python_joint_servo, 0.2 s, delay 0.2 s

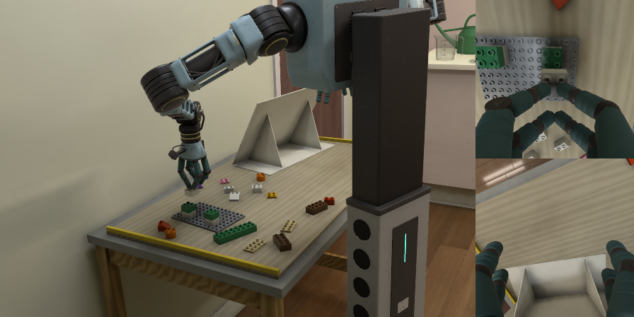R joints 71 82 -84 130 79 -81 -41, 352 -297 1048, 0 0 -100, 0 100 0, 112, tips 19 -66 131, 19 66 131, -19 66 131, -19 -66 131. L joints 46 58 -80 100 -119 67 60, 407 271 875, 1 0 -100, 97 24 1, 5, tips 19 10 131, 19 -12 131, -19 -7 129, -19 6 129. Torso joints 850. Base. Camera -916 1060 1465, 77 -55 -32, -60 -79 -7
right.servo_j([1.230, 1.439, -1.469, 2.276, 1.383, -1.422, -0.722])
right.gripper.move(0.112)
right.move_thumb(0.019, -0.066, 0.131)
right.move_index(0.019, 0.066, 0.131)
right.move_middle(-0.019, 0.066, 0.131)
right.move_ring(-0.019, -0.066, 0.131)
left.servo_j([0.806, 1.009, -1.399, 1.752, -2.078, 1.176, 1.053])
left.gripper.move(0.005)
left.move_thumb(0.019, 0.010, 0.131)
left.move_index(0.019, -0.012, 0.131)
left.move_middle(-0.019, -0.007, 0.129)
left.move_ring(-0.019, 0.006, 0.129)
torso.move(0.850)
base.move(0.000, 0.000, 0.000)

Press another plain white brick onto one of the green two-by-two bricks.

right.servo_j([1.230, 1.438, -1.469, 2.275, 1.383, -1.423, -0.722])
left.servo_j([0.772, 1.065, -1.404, 1.746, -2.073, 1.118, 1.000])
left.gripper.move(0.000)
left.move_thumb(0.019, 0.007, 0.130)
left.move_index(0.019, -0.007, 0.129)
left.move_middle(-0.019, -0.006, 0.129)
left.move_ring(-0.019, 0.005, 0.129)
